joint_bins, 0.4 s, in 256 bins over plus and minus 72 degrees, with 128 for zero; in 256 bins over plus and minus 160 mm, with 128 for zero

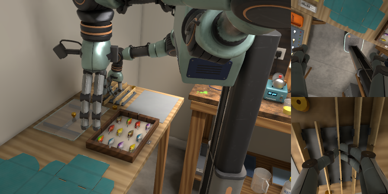R joints -4 45 73 46 -67 8, 397 -559 32, 11 -4 -99, 93 -34 12, 0, tips 0 -8 145, 12 7 146, -12 7 147. L joints 11 117 140 -63 78 -46, 314 326 461, 0 0 -100, 0 -100 0, 126, tips 0 75 145, 12 -74 147, -12 -74 147. Torso joints 934. Base. Camera 212 856 763, 0 -89 -46, -100 -3 7

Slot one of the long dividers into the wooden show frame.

126 131 132 130 126 131 0 128 133 124 128 124 125 128 124 125 128 128 128 128 128 128 255 128 128 128 128 128 128 128 128 128 128 128 128 128
